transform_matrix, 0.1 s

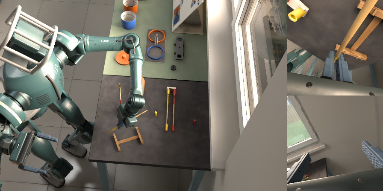R 407 -309 1260, 94 31 -11, 30 -95 -12, 110. L 433 89 875, -28 -31 -91, 84 -54 -8, 6. Base. Camera 947 -593 2466, -27 47 -84, 86 52 2
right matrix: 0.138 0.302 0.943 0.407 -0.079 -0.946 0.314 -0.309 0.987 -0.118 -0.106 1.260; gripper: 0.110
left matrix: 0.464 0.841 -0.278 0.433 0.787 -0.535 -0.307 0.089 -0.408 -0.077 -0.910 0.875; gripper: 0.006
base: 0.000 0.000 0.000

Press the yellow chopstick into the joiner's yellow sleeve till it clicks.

right matrix: 0.138 0.302 0.943 0.406 -0.079 -0.946 0.314 -0.309 0.987 -0.118 -0.106 1.260
left matrix: 0.439 0.873 -0.213 0.425 0.862 -0.476 -0.173 0.098 -0.252 -0.107 -0.962 0.882; gripper: 0.000
